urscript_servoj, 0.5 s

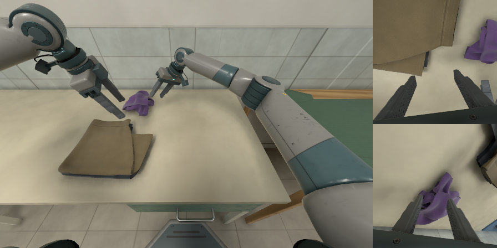R joints 88 6 -78 63 98 -64 22, 745 165 934, 12 61 -78, -56 69 46, 52. L joints 106 59 -80 123 103 -89 -8, 521 253 1022, 22 -20 -95, 95 28 15, 81. Torso joints 585. Base. Head 0 45. Camera 137 2 1313, 71 0 -71, 0 -100 0
servoj([1.5290, 0.1063, -1.3603, 1.1063, 1.7083, -1.1175, 0.3851]) # right
rq_move(152) # right
servoj([1.8478, 1.0285, -1.3964, 2.1452, 1.7984, -1.5536, -0.1394]) # left
rq_move(93) # left
set_torso([0.585])
set_base([0.000, 0.000, 0.0000])
set_head([-0.0010, 0.7838])

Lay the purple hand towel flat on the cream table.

servoj([1.4365, 0.1344, -1.3074, 1.1023, 1.7744, -0.9601, 0.6118]) # right
rq_move(169) # right
servoj([1.8277, 1.2263, -1.3422, 2.1998, 1.8603, -1.4623, -0.0815]) # left
rq_move(107) # left
set_torso([0.583])
